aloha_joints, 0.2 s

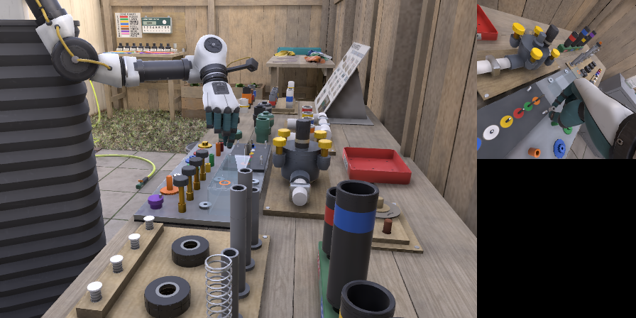R joints 16 6 74 -35 -93 93, 431 -392 74, -1 -6 -100, -11 -99 6, 1, tips 15 34 125, 16 56 126, 7 44 69, -10 41 61, -21 40 55. Torso joints 450. Base. Camera 127 -1180 326, 36 87 -33, 92 -39 0
[0.275, 0.103, 1.296, -0.605, -1.629, 1.628, 0.01, 0.015, 0.034, 0.125, 0.016, 0.056, 0.126, 0.007, 0.044, 0.069, -0.010, 0.041, 0.061, -0.021, 0.040, 0.055, 0.450, 0.000, 0.000, 0.000]

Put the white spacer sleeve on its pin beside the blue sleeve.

[0.250, 0.065, 1.365, -0.633, -1.464, 1.375, 0.00, 0.015, 0.040, 0.124, 0.017, 0.051, 0.124, 0.006, 0.044, 0.069, -0.010, 0.042, 0.061, -0.021, 0.040, 0.056, 0.450, 0.000, 0.000, 0.000]
